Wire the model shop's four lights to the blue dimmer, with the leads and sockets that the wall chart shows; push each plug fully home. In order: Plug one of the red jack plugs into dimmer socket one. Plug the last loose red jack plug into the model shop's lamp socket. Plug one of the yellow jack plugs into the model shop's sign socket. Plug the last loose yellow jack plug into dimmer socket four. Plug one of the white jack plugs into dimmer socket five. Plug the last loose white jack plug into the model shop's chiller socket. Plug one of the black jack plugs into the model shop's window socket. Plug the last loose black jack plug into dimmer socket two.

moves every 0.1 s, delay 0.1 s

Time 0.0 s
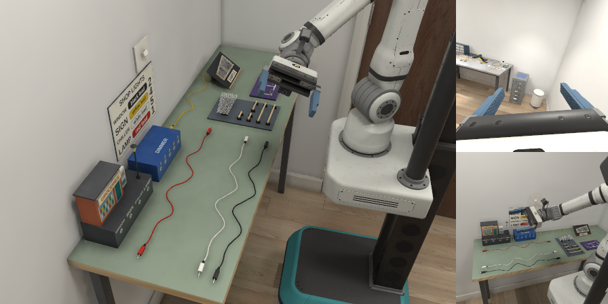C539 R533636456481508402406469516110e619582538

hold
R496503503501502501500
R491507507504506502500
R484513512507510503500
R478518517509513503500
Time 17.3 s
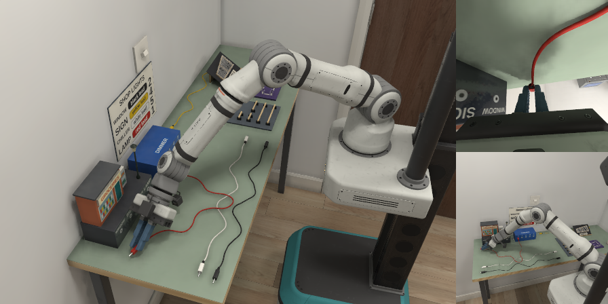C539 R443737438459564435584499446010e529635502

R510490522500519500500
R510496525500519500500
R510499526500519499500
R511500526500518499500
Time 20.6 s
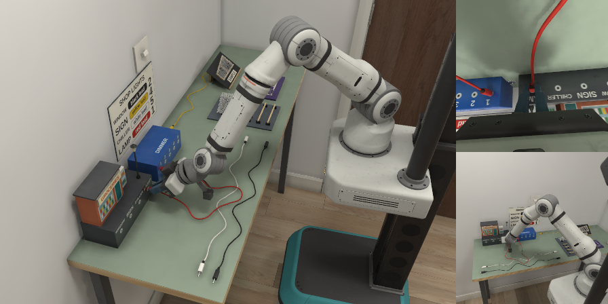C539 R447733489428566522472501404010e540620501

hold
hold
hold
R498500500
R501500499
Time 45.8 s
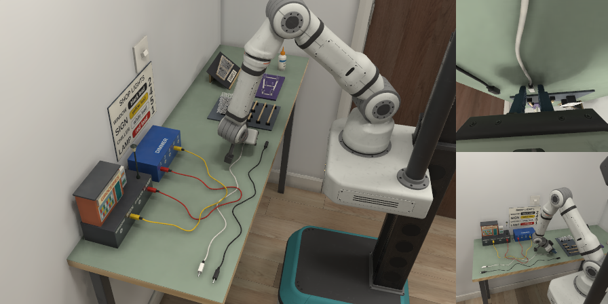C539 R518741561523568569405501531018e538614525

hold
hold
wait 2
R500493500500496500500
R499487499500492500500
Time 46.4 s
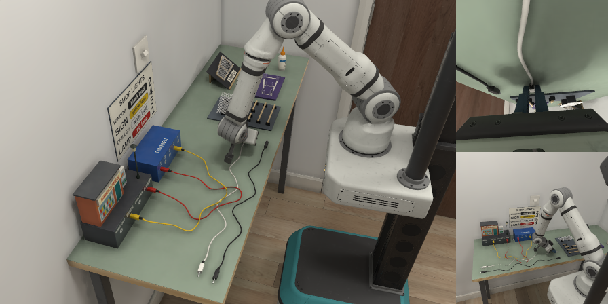C539 R518741561523568569405501531010e538614525

R496482498500487501500
R491481496500483500500
R486484494500481500500
R483488492500481500500
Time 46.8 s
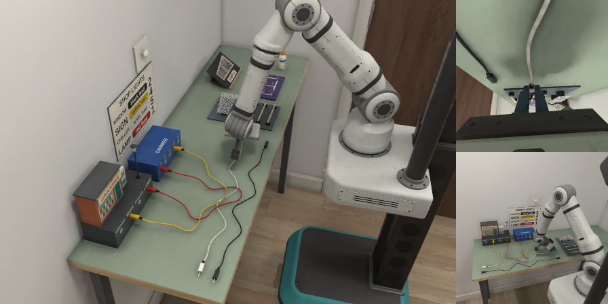C539 R516735561510569572401501513010e545608524

R480493490500480500500
R479497490500480500500
R478499490500481501500
R479500490500481500500
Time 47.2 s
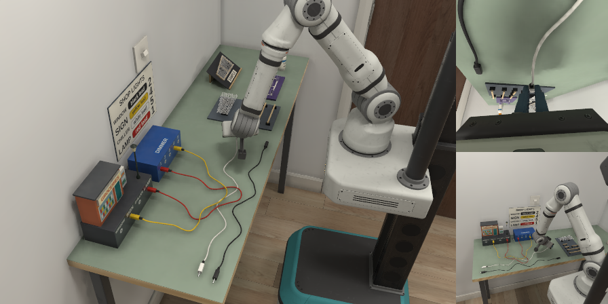C539 R507731556488569572401501483010e549605522

R479501489500480500500
R479501489500480500500
R479501489500481501500
R479500489500481501500
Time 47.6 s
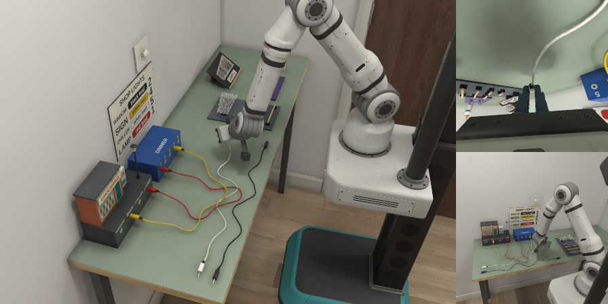C539 R498732552468569565411501455010e549604521

R479500489500481500500
R479501490499480500500
R479501490499480500500
R479501491500481500500
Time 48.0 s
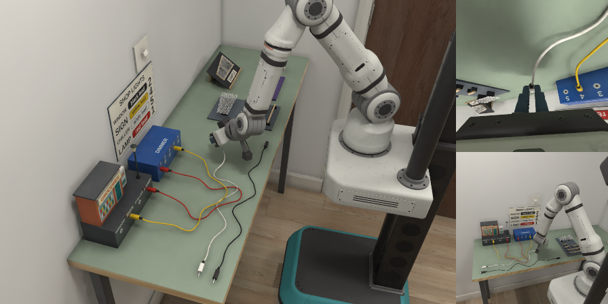C539 R489732547451569553427501432010e549604523

R478501491500481500500
R477501493500480500500
R477501496500481501500
R479501498500482501500
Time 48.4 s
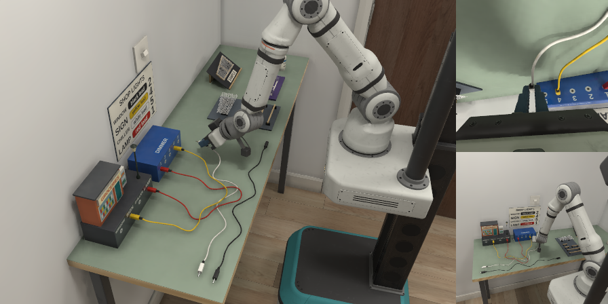C539 R479733543438569537450501414010e548605526

R483501500500485500500
R488501501500489500500
R494501501
R498500500500498500500
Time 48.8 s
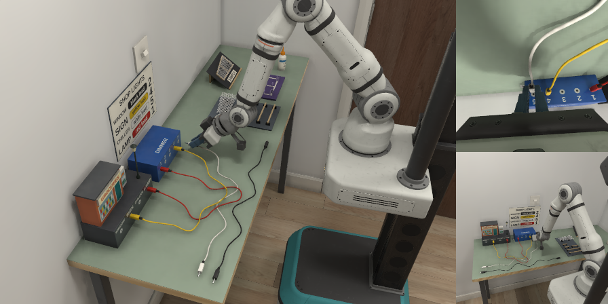C539 R472734543431569522470501405010e546606532

hold
hold
R496499502
R492498504499500499500
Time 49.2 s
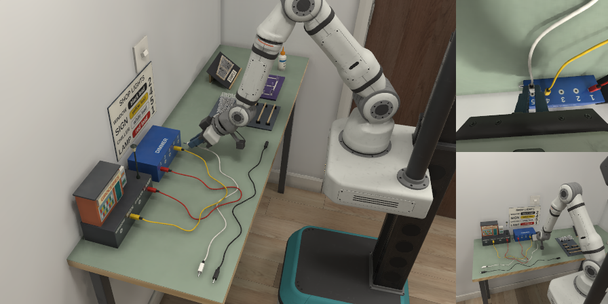C539 R471734543430569521472501404010e546606532

R491498504
R492499503
R493500502
R493500502
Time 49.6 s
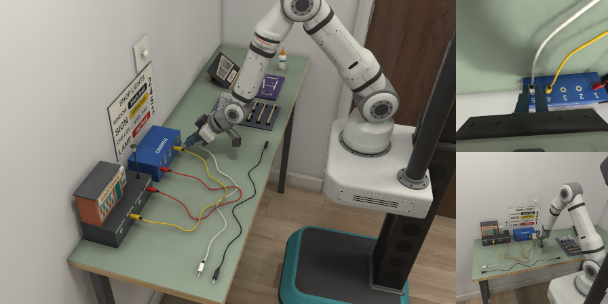C539 R468733544431570520472500404010e545606534

R492499503
R490499503
R488499503
R488499503
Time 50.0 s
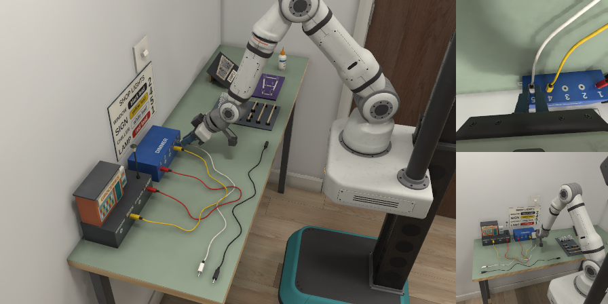C539 R465733545432570520472500404010e544607534

hold
hold
R497499501
R501499500
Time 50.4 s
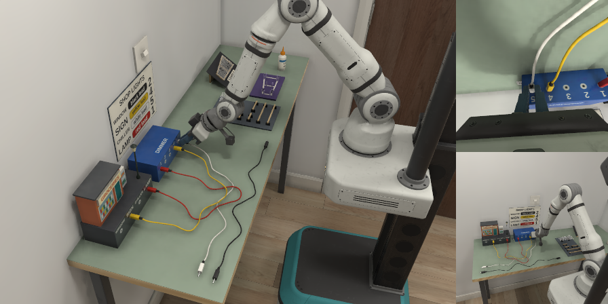C539 R463733546432571520472500404010e544608535

R501499499
hold
hold
R501499499500500500514
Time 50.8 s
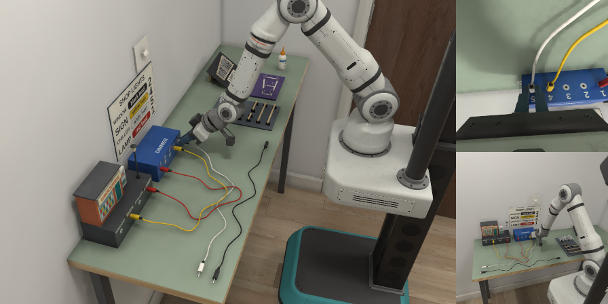C539 R463733546431570520472500404010e544608534

R501499499500500500512
hold
hold
hold
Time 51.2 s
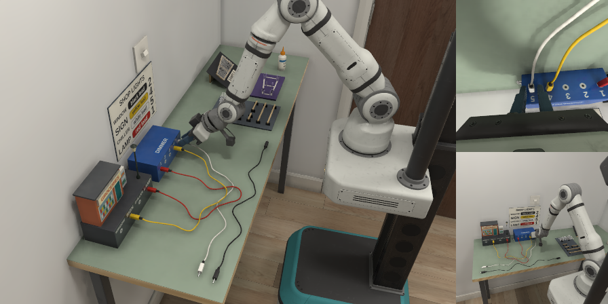C539 R464733545431570521471500404022e544608534

hold
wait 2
R507492497500498500500
R514484491500494500500
R518480478500489501500
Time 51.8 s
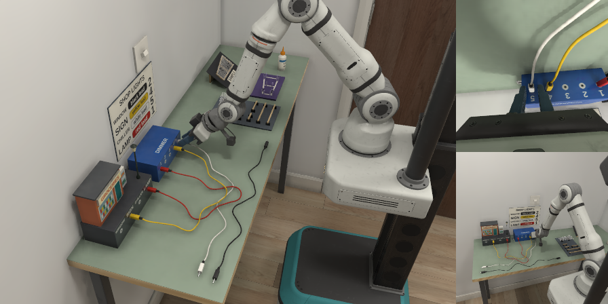C539 R465732545431570520473500404022e545607534

R517482466500485501500
R513489458500482500500
R509495453499481500500
R506499451499482501500
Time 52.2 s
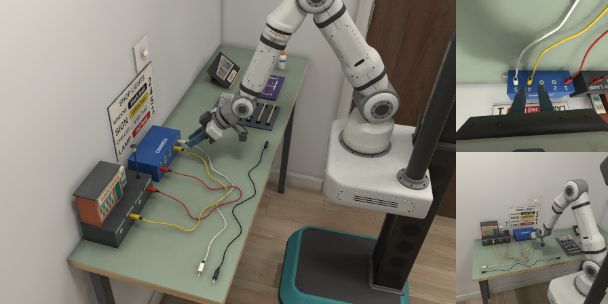C539 R471725534428569508489500401022e554600532

R505500451499482501504
R506501451499481500500
R506500451499481500507
R506500451499482501500
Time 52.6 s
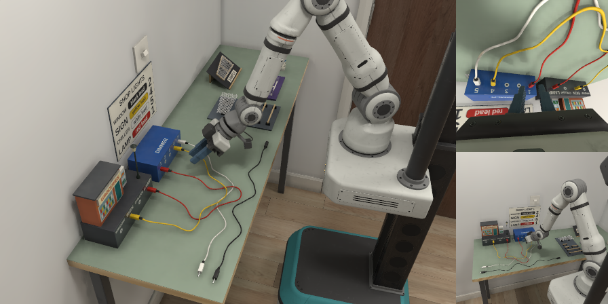C539 R474725511429568485520499402026e555600526

R506500451499482501500
R506501451499481501500
R505501451500481501500
R505501451500481500500
